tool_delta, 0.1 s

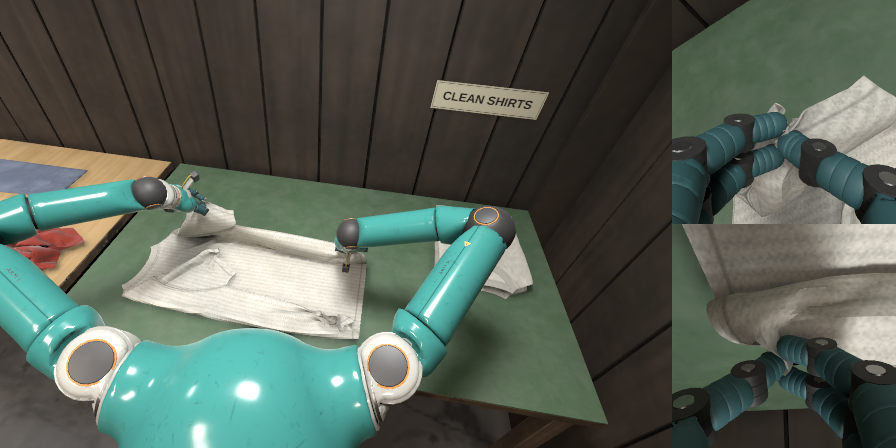R 84 773 707, 8 82 56, -99 -1 15, 0, tips 0 -8 145, 12 4 146, -12 3 147. L -361 667 768, 13 70 70, 78 37 -51, 0, tips 0 5 141, 12 -6 144, -12 -7 144. Base. Camera 1652, 3 69 72, 100 -5 0

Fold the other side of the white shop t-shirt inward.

R502494499502500503500t500530479i500477486m500473484 L511500509498501503500t500479487i500517491m500519491 B496489519
